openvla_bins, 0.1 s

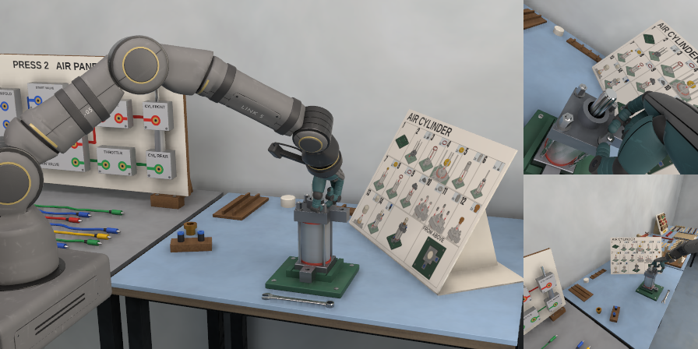R 119 68 1452, -11 92 37, 60 -23 77, 9, tips 15 23 90, 15 53 92, 6 37 54. Base. Camera 1414, -2 -96 -27

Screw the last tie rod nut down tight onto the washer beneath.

128 128 128 128 128 128 28 129 130 128 128 128 128 128 129 129 128 128 128
